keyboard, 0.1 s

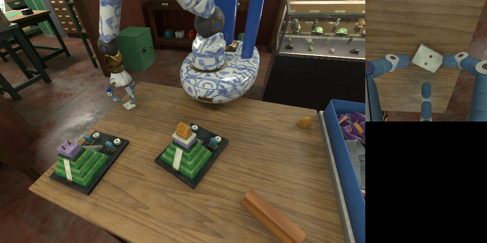R -294 472 668, 0 100 0, -67 0 74, 59, tips 0 -37 139, 33 19 139, -32 19 139. Base. Camera 1318, -5 69 72, 100 7 0

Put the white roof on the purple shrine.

> a1 f7 w1 x1
